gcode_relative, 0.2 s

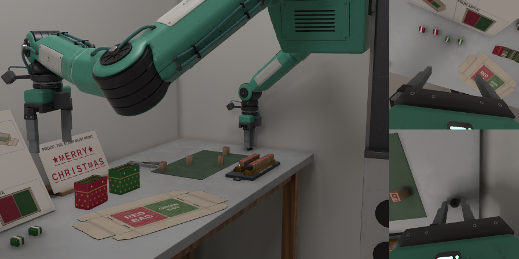R 414 -735 24, 1 0 -100, -12 -99 0, 33. L 594 302 234, 0 0 -100, 0 -100 0, 110. Base. Camera -117 1284 486, 35 -92 -19, -94 -35 -1

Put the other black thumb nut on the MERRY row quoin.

T1 G91 G1 X0.0 Y-0.5 Z-7.7 A0.3 B0.1 C0.0 S0.4
